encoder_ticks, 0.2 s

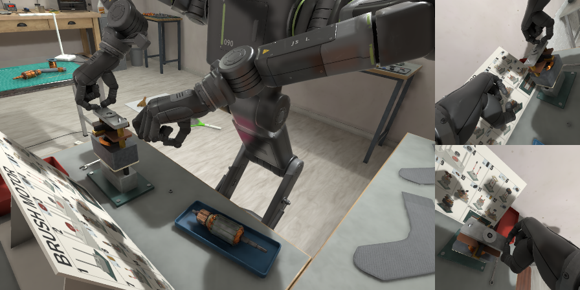R joints 117 33 -125 121 58 -65 103, 448 -121 1021, 0 -1 -100, 100 -9 0, 0, tips 18 35 106, 19 56 108, 7 44 64, -10 43 58, -22 41 52. L joints 108 51 -125 128 23 -36 83, 438 102 1018, 25 -18 -95, -77 55 -31, 10, tips 17 -29 106, 18 -65 108, 6 -43 74, -10 -40 66, -21 -39 59. Torso joints 358. Base. Camera 694 490 1303, -64 -56 -52, -69 72 6
3374,2421,624,3429,2709,1307,3224,0,18,35,106,19,56,108,7,44,64,-10,43,58,-22,41,52,3275,2629,622,3508,2306,1639,2987,10,17,-29,106,18,-65,108,6,-43,74,-10,-40,66,-21,-39,59,358,0,0,2048

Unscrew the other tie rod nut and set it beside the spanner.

3370,2517,613,3418,2718,1519,2882,0,19,43,103,20,49,104,7,44,63,-10,43,57,-22,41,51,3275,2629,622,3508,2306,1639,2987,10,17,-28,106,17,-64,108,6,-43,74,-10,-40,66,-21,-39,59,358,0,0,2048
